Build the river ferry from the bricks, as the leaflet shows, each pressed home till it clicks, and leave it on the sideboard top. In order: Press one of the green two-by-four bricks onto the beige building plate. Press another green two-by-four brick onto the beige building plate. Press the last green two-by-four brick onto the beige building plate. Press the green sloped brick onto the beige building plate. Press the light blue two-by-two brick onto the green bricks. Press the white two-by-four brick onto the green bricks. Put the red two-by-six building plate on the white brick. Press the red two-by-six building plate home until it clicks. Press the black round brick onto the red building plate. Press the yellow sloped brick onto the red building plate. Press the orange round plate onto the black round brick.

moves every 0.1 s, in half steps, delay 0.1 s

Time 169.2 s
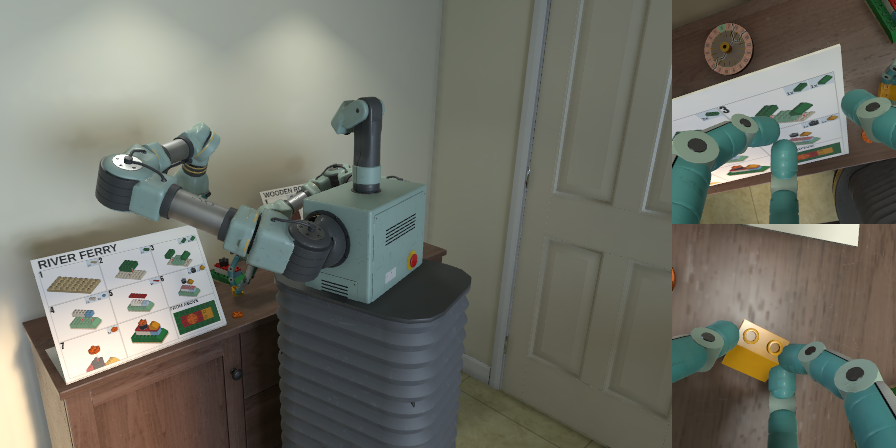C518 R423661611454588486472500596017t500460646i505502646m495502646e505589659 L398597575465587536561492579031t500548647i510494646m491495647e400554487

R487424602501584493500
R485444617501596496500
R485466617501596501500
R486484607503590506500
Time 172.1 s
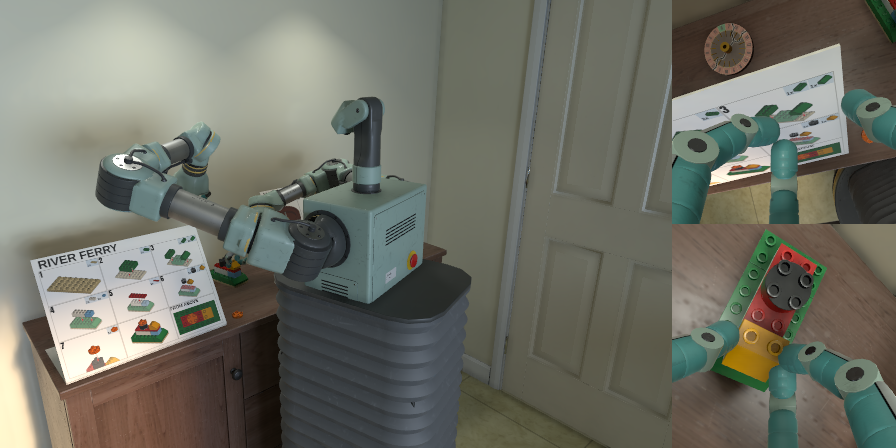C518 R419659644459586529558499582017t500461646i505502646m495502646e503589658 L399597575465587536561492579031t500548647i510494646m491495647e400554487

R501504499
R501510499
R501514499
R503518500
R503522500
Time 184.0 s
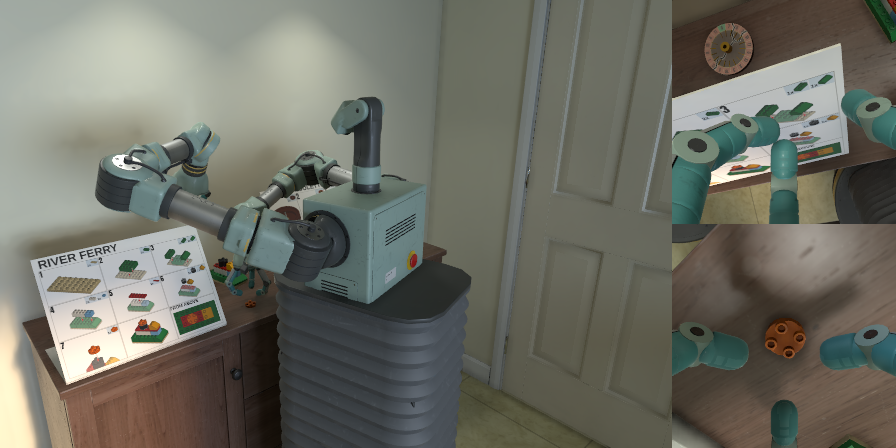C518 R436669599500600500412500547047t500468632i527516632m473516633e482581643 L398597575465587536561492579031t500548647i510494646m491495647e400554487

R503542500
R503534500500500503500
R501522499
R501514499
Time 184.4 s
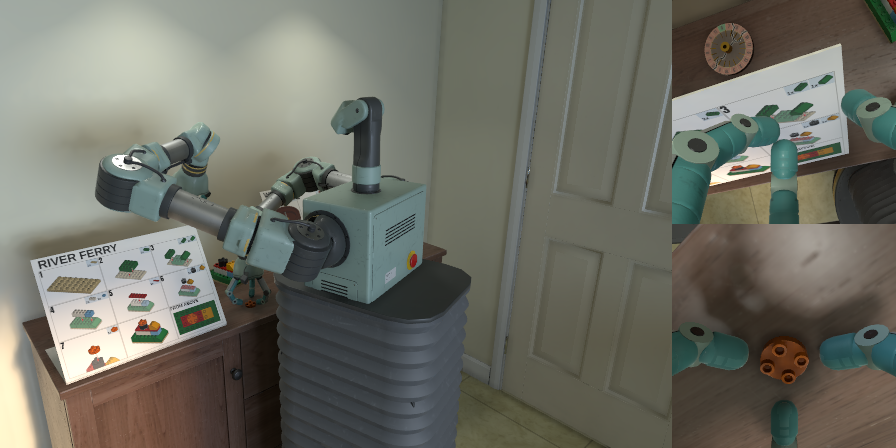C518 R436676599500600500412500547047t500468632i527516632m473516633e481586642 L398597575465587536561492579031t500548647i510494646m491495647e400554487

R503508500
hold
hold
hold
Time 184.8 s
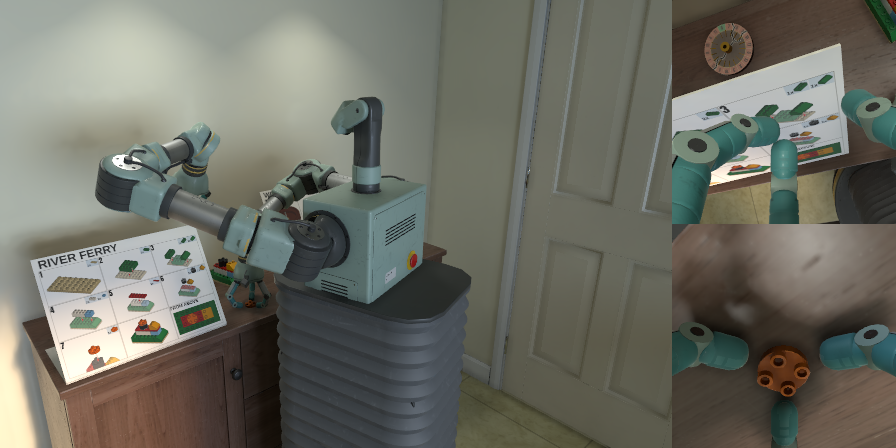C518 R436678599499600500412499547047t500468632i527516632m473516633e481587642 L398597575465587536561492579031t500548647i510494646m491495647e400554487

hold
hold
R503496500
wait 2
Rt500504500i496497500m504497500
hold
Rm504497500
Rt500506500i496498500m504498500
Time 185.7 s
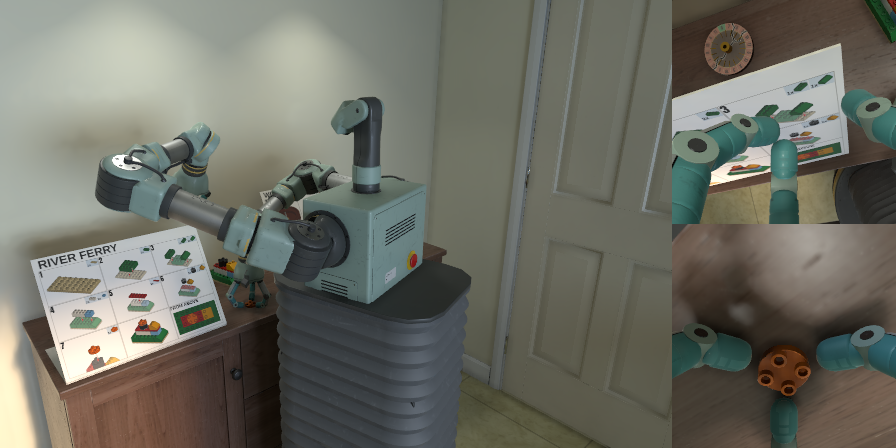C518 R436677599499600500412499547040t500471632i524514632m476514633e481587643 L398597575465587536561492579031t500548647i510494646m491495647e400554487

Ri496498500m504498500
Ri496498500m504498500
Rt500503500i496498500m504498500
Rt500503500i496498500m504498500
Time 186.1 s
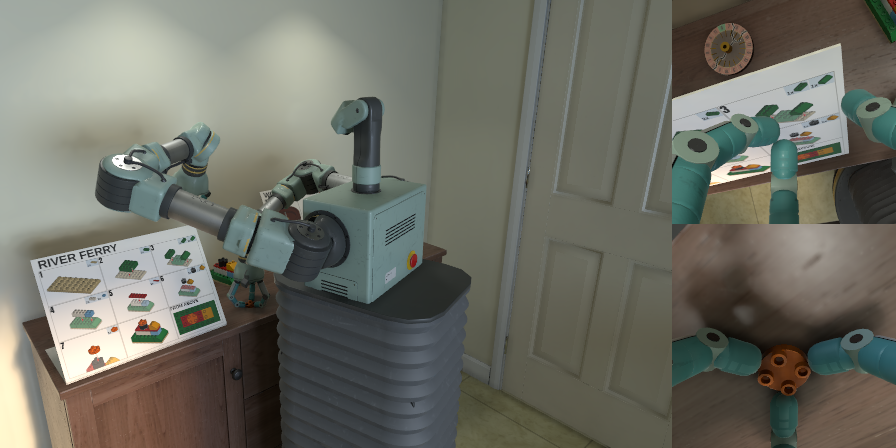C518 R436677599499600500412499547030t500477632i520512632m480511633e481587643 L398597575465587536561492579031t500548647i510494646m491495647e400554487

Ri496498500m504498500
Rt500499500i498499499m502499499
Rt500502498i495497496m505497496
Rt500505496i492495494m509495493
hold
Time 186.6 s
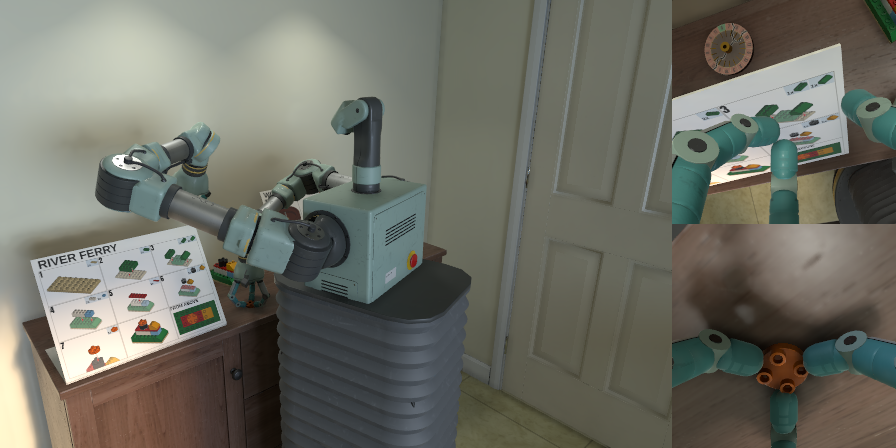C518 R436677599499600500412499547026t500478632i518510632m482510632e481587643 L398597575465587536561492579031t500548647i510494646m491495647e400554487

Rm508496496
hold
hold
R503496500
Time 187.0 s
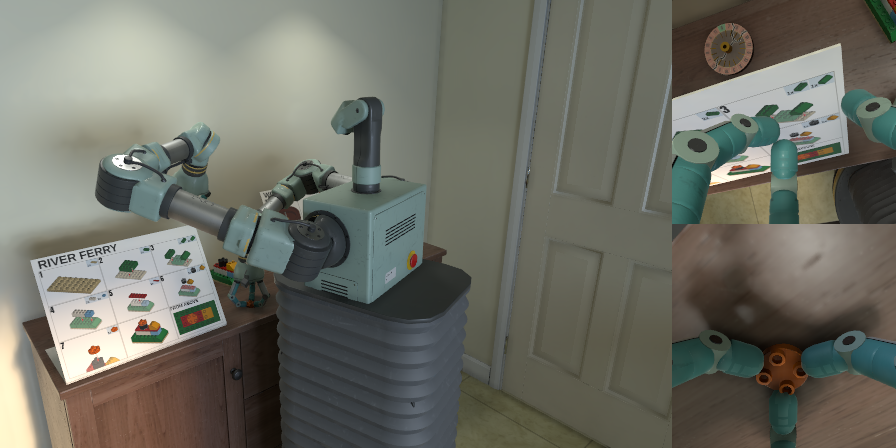C518 R436677599499600500412499547026t500478632i518510631m483509632e481587643 L398597575465587536561492579031t500548647i510494646m491495647e400554487

R503494500
R503488500
R501480499
R501464499
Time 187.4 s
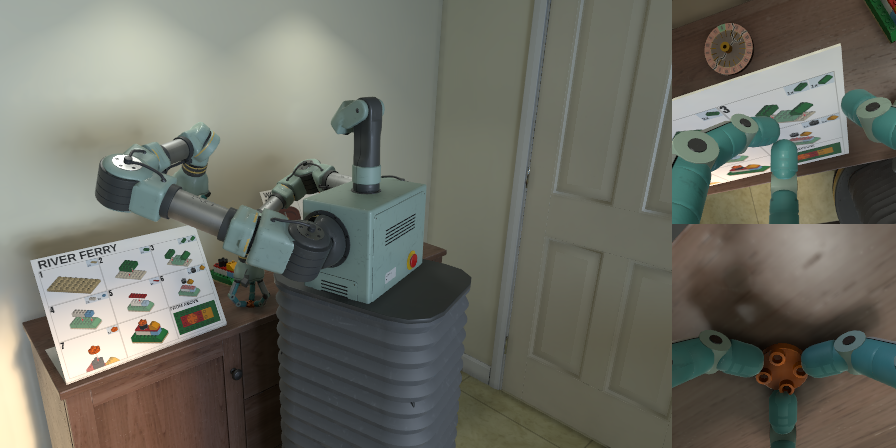C518 R436677599499600500412499547026t500478632i518510631m483509632e481586643 L398597575465587536561492579031t500548647i510494646m491495647e400554487

R501446501500504500500
R499422513500518500500
R495406526500536500500
R486404544500560500500
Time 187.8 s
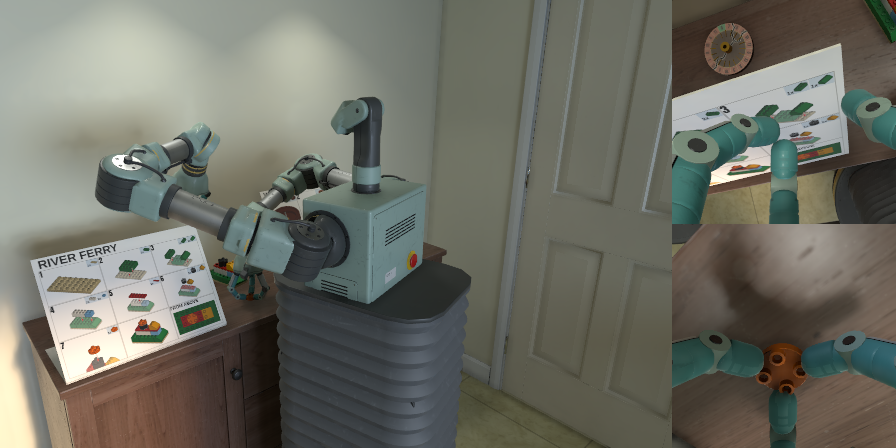C518 R435668600499600500414499551026t500478632i518510631m483509632e483579644 L398597575465587536561492579031t500548647i510494646m491495647e400554487

R478414559500578500500
R469430572499590499500
R461446581500594500500
R455460587500594500500
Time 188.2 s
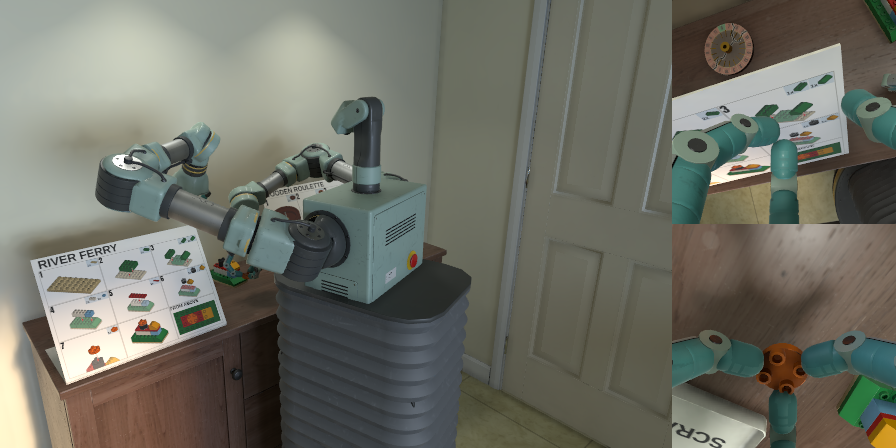C518 R431654609500600500443500582026t500478632i518510631m483509632e488573647 L398597575465587536561492579031t500548647i510494646m491495647e400554487

R448470591500594500500
R443478594500594500500
R437486597500596500500
R432492600500594500500
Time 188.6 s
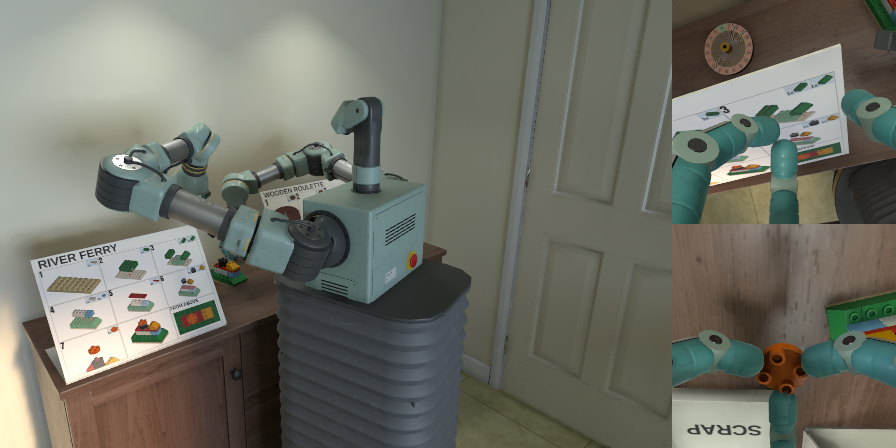C518 R422650624500600500494500600026t500478632i518510631m483509632e487574646 L398597575465587536561492579031t500548647i510494646m491495647e400554487

R429500600501590501500
R433508593501580501500
R441516581503568500500
R458526557501548501500
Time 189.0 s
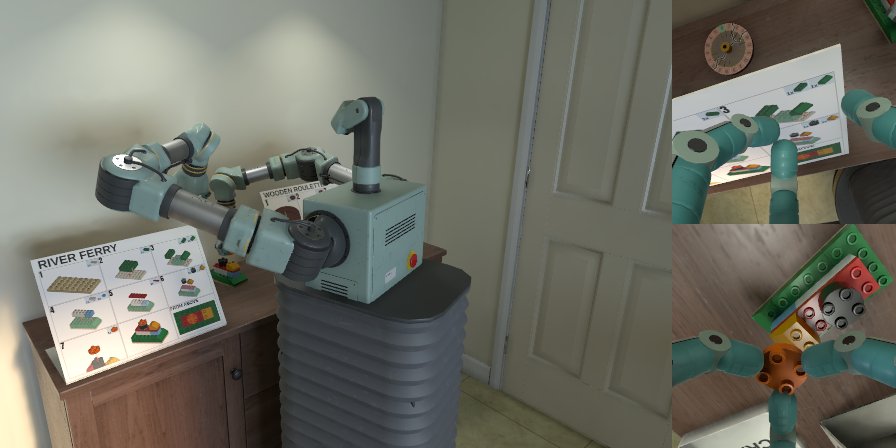C518 R411650640500600500542500591026t500478632i518510631m483509632e479579640 L398597575465587536561492579031t500548647i510494646m491495647e400554487

R474530534501528501500
R491524516
hold
R503502503501502501500
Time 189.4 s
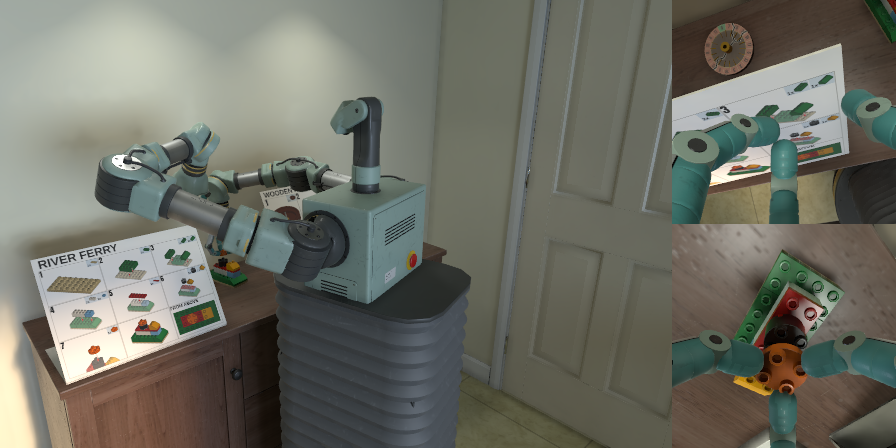C518 R406655646501600500557500582026t500478632i518510631m483509632e475584636 L398597575465587536561492579031t500548647i510494646m491495647e400554487

R503498500
hold
hold
R504502498496498504500
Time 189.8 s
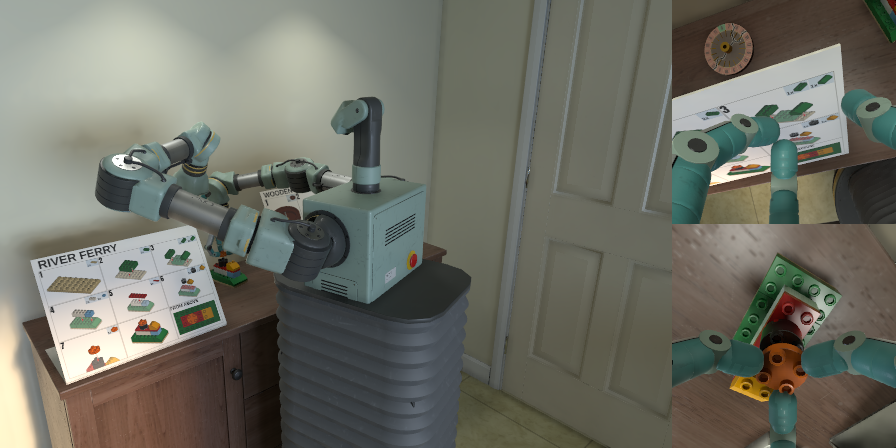C518 R406655647500600500557500582026t500478632i518510631m483509632e475584636 L398597575465587536561492579031t500548647i510494646m491495647e400554487

R504508498490496507500
R507514498
R504516498495498506500
R504516498
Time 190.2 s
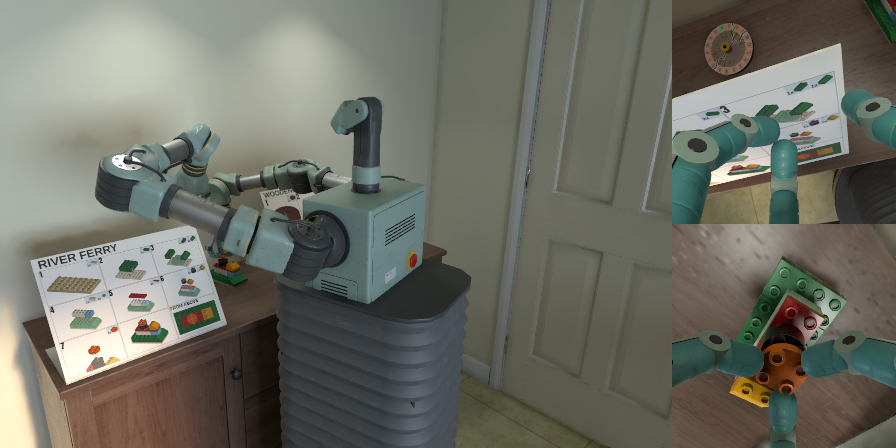C518 R406658647497600496556505583026t500478632i518510631m483509632e477586638 L398597575465587536561492579031t500548647i510494646m491495647e400554487

R504512498
hold
R504502498
hold
hold
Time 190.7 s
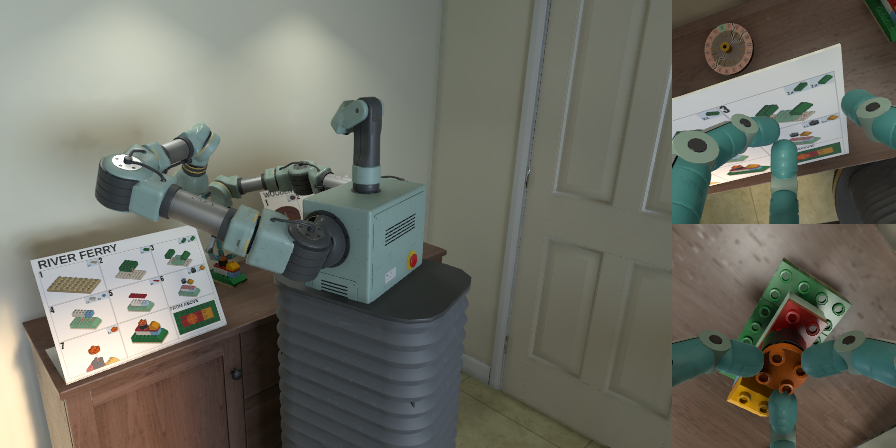C518 R406659647496600496556506583026t500478632i518510631m483509632e477587639 L398597575465587536561492579031t500548647i510494646m491495647e400554487

R504504498
R504508498
R504512498
R504516498
R504520498
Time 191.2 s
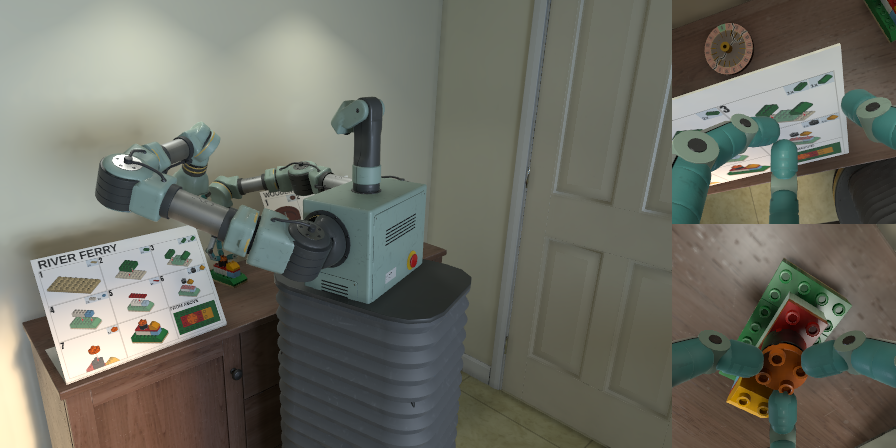C518 R406660647496600496556506583026t500478632i518510631m483509631e477587638 L399597575465587536561492579031t500548647i510494646m491495647e400554487

R504522498t500506497i493496497m507496497
R504526498
R504530498
R503500500t500505498i492496496m508496496
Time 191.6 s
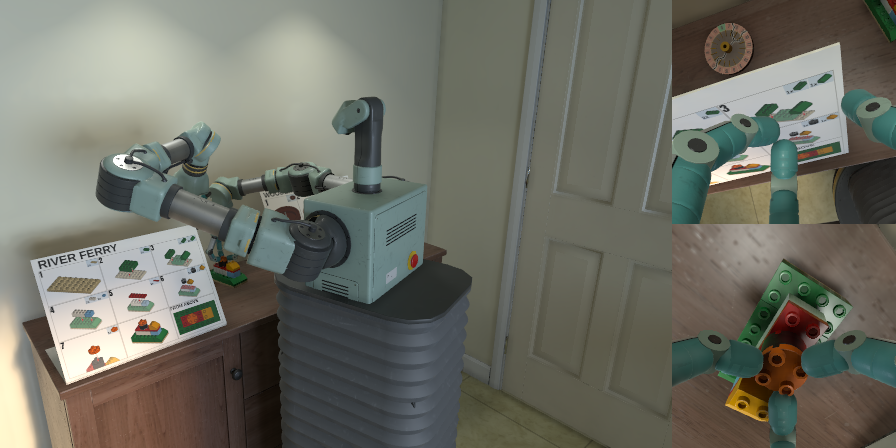C518 R406660647495600496556506583026t500477631i519510631m482509631e477588638 L399596574465586536561492579031t500548647i510494646m491495647e400554487

R503498500
hold
hold
hold
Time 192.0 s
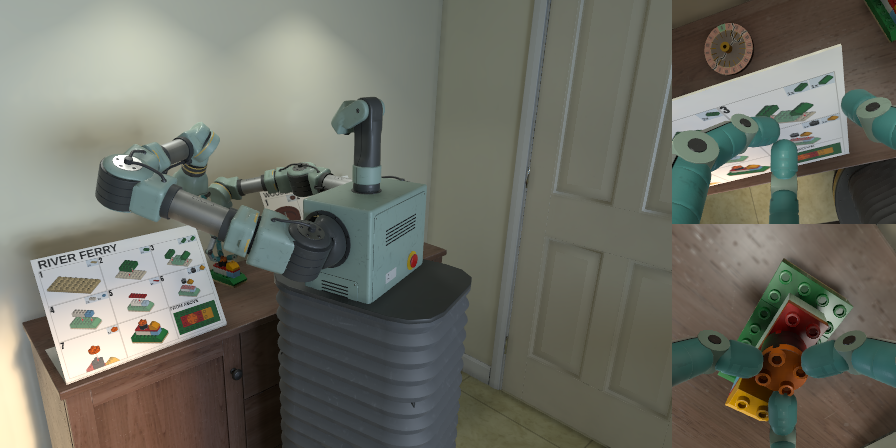C518 R405660647496600496556506583026t500477631i519510631m482509631e477588638 L398597575465587536561492579031t500548647i510494646m491495647e400554487

hold
R507498495t500504499i494497498m506497498
Rt500501499i498499499m502499499
R506496497t500499500i501500500m499500500
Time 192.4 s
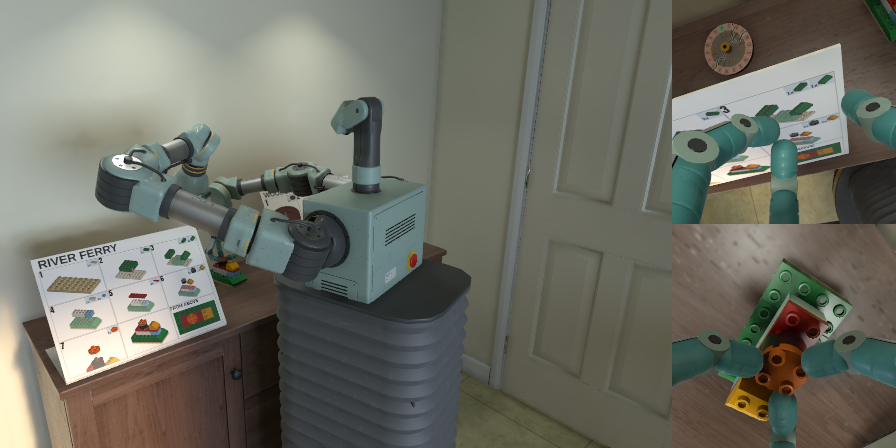C518 R406660647496600496556506583026t500477631i519510631m483509631e477587638 L398597575465587536561492579031t500548647i510494646m491495647e400554487

Rt500497500i502501500m498501500
R504490498t500496500i503502500m497502500
R504482498t500495500i504503500m495503500
R504466498t500491504i511507507m488508507
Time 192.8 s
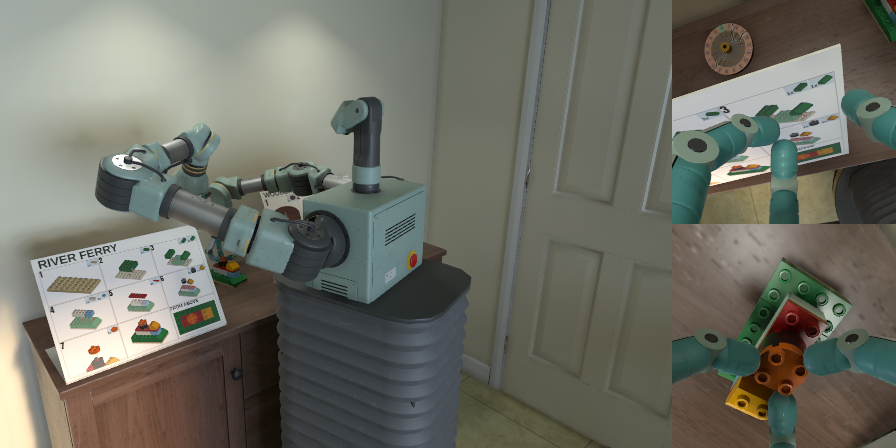C518 R406660647496600496556506583032t500474631i521511631m480510631e477587639 L398597575465587536561492579031t500548647i510494646m491495647e400554487

R507448498t500488511i512508512m487508512
R518422501503500503500t500487513m490507511
R534400504506500505500i508506508m491505508
R560394512513502509500
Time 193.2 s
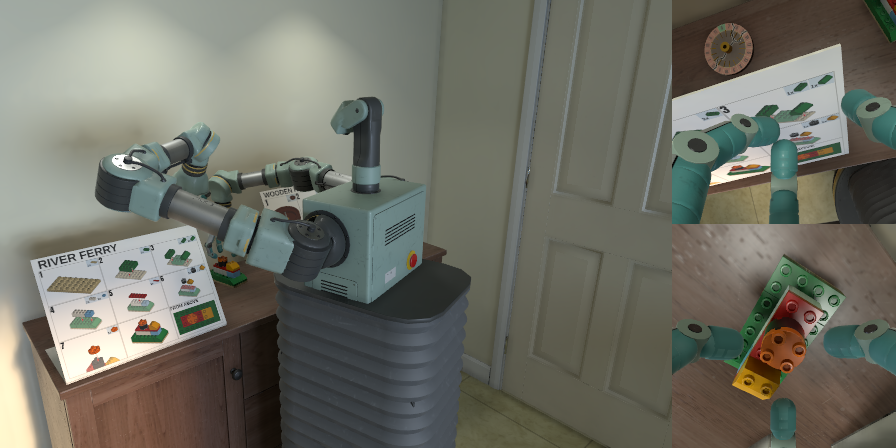C518 R407651647496600497556505583062t500460643i533519643m467519643e481579642 L398597575465587536561492579031t500548647i510494646m491495647e400554487

R583400520517502513500t500498502m497502503
R607416526522502518500t500499500m499501501
R626430529523502522500t500498500
R638448530526502524500t500499500
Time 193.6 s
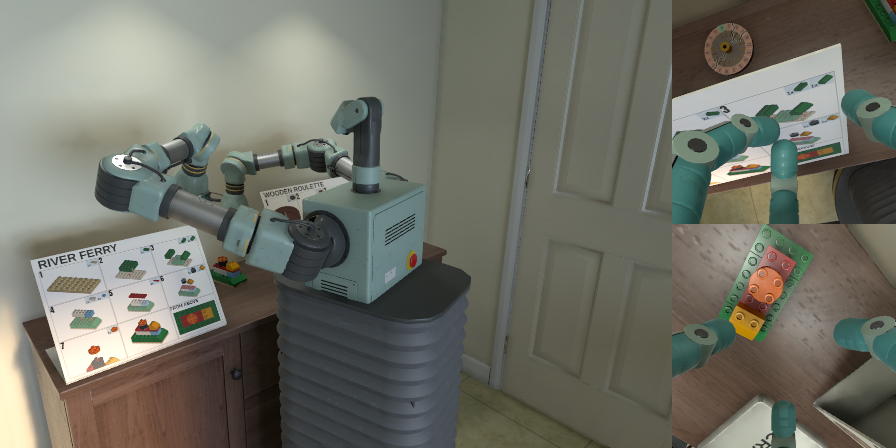C518 R420636651488599507556501583070t500457646i537522646m462522646e501567654 L398597575465587536561492579031t500548647i510494646m491495647e400554487

R646464531528502523500
R640478529528502523500
R628488526525500520500
R604498520521500519500
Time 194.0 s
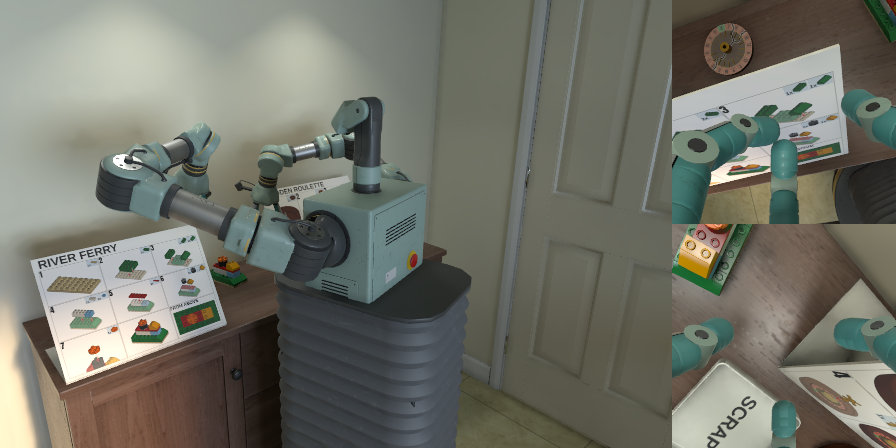C518 R442630657474594523558496581071t500457646i537522646m462522646e527564663 L399597575465587536561492579031t500548647i510494646m491495647e400554487

R580504514516500512500
R551506507510500507500
R526502502506500503500
hold
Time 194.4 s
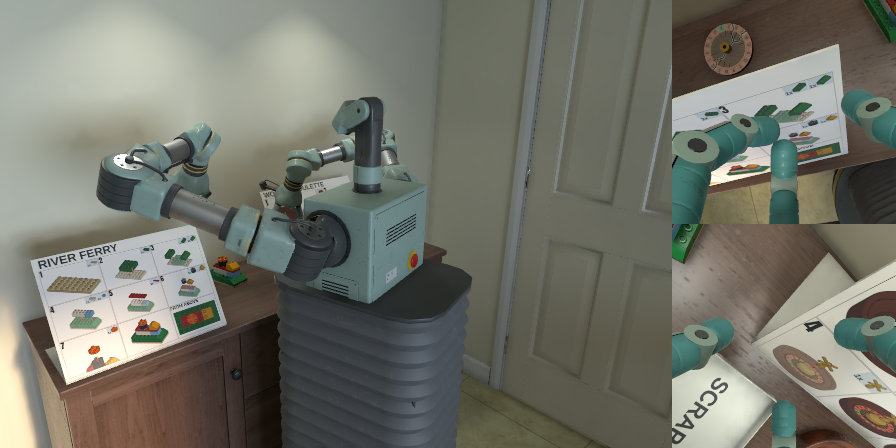C518 R454630660468589531558493581071t500457646i537522646m462522646e539566665 L399597575465587536561492579031t500548647i510494646m491495647e400554487

hold
hold
hold
hold
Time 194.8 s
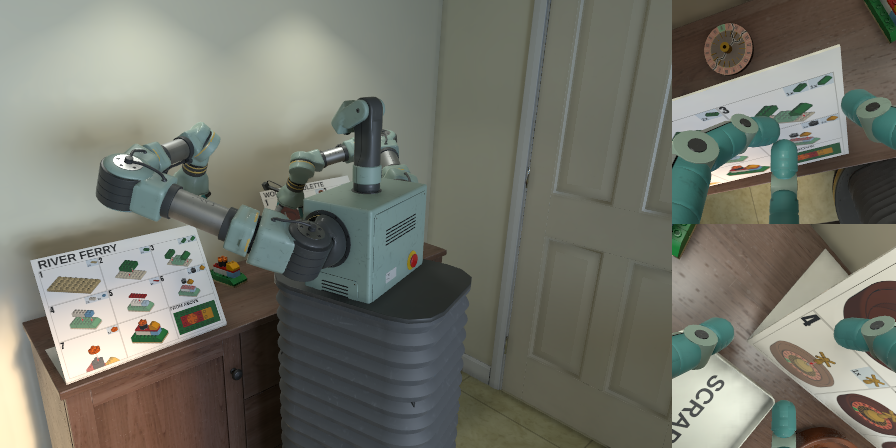C518 R455630660467589531558493581071t500457646i537522646m462522646e540566665 L398597575465587536561492579031t500548647i510494646m491495647e400554487

hold
hold
hold
hold
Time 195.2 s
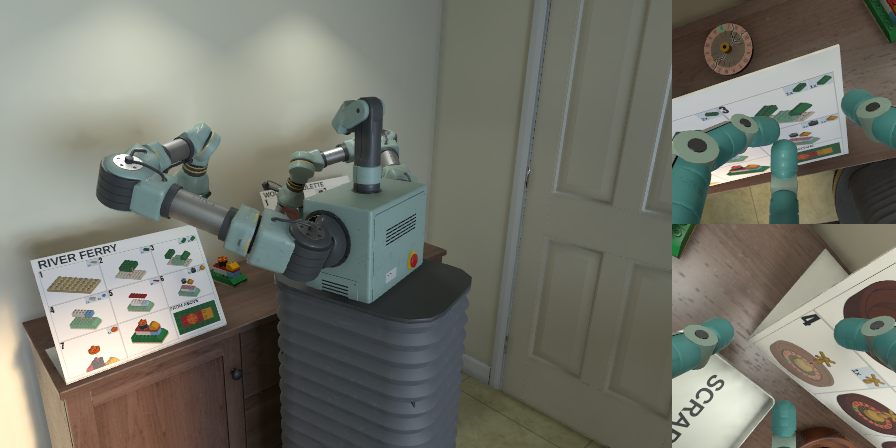C518 R455630660467589531558493581071t500457646i537522646m462522646e540566665 L399597575465587536561492579031t500548647i510494646m491495647e400554487

hold
hold
hold
hold
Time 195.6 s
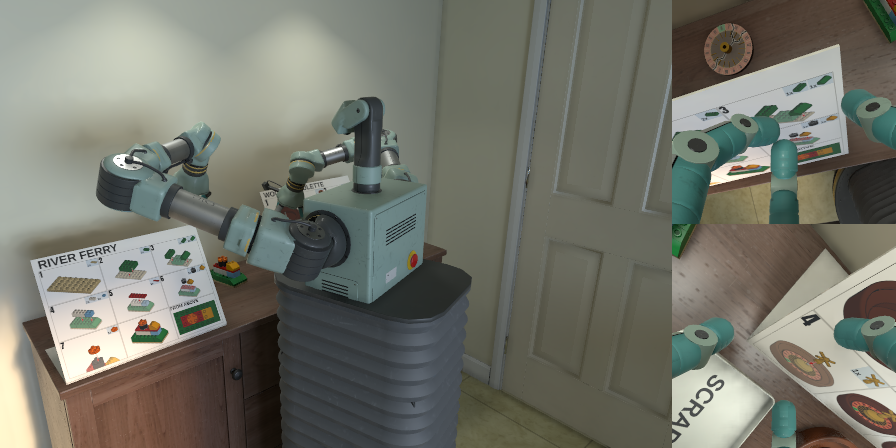C518 R455630660467589531558493581071t500457646i537522646m462522646e540566665 L399597575465587536561492579031t500548647i510494646m491495647e400554487

done
